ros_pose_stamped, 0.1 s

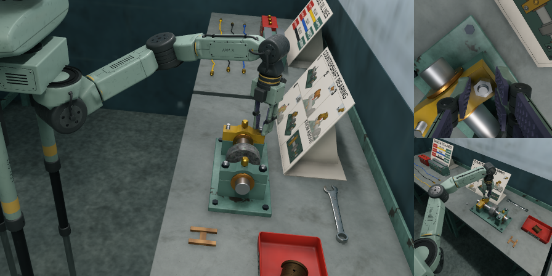R 800 107 985, 0 -1 -100, 81 -59 0, 28. Base. Camera 683 -1016 1651, -3 84 -55, 99 8 6
pose: {position: {x: 0.8002, y: 0.1074, z: 0.9848}, orientation: {x: 0.892, y: 0.452, z: -0.002, w: 0.002}}
gripper: {position: 0.0276}
base: {forward: 0.0000, left: 0.0000, turn_left: 0.000}

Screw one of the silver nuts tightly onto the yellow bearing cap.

pose: {position: {x: 0.7985, y: 0.1086, z: 0.9858}, orientation: {x: 0.741, y: 0.671, z: 0.002, w: 0.000}}
base: {forward: -0.0001, left: -0.0002, turn_left: 0.000}
